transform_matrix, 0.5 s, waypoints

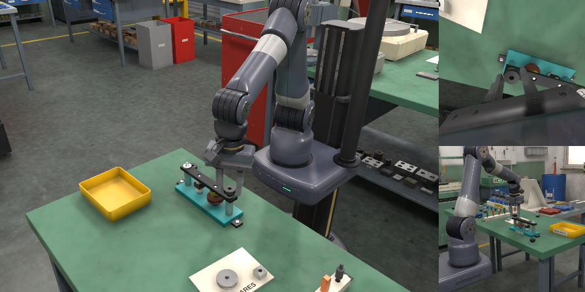R 478 128 917, 0 0 -100, 56 -83 0, 36. Base. Camera 999 660 1475, -58 -64 -51, -74 67 1
matrix: 0.830 0.558 -0.003 0.478 0.558 -0.830 0.002 0.128 -0.002 -0.004 -1.000 0.917; gripper: 0.036
base: 0.000 0.000 0.000

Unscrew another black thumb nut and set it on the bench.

matrix: 0.877 0.480 -0.005 0.478 0.480 -0.877 0.001 0.129 -0.003 -0.003 -1.000 0.916; gripper: 0.000
